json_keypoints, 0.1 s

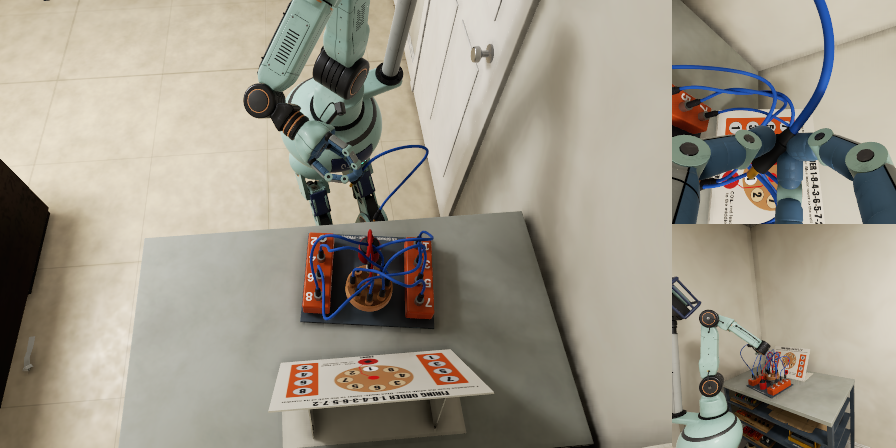R 356 -159 361, 86 44 -26, 50 -61 61, 6, tips 0 -15 145, 6 7 143, -4 7 142. Base. Camera 875 -464 1213, -44 22 -87, 45 89 0
{"arm": {"points": [252.8, -211.8, 392.3, 349.7, -151.1, 353.5, 362.5, -166.9, 369.2], "thumb": [0.0, -15.1, 144.8], "index": [6.3, 7.0, 143.5], "middle": [-3.8, 7.2, 141.8]}, "base": [0.0, 0.0, 0.000]}

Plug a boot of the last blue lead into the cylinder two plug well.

{"arm": {"points": [252.6, -211.9, 392.2, 346.2, -147.2, 349.4, 365.5, -171.1, 373.2], "thumb": [0.0, 10.1, 129.7], "index": [-18.8, -11.0, 120.4], "middle": [17.3, -9.8, 121.7]}, "base": [0.0, -0.2, 0.000]}
